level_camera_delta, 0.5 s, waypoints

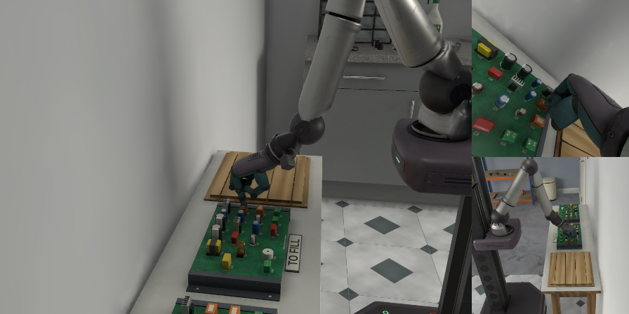R 17 542 1002, -10 99 10, -98 -12 17, 0, tips 21 44 80, 17 47 124, 6 44 74, -10 40 66, -22 38 59. Base. Camera 586, 0 39 92, 100 1 0

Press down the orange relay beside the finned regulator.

R506516502499500498500t500500500i500502501m500500500r500500500l500500501 B500500500
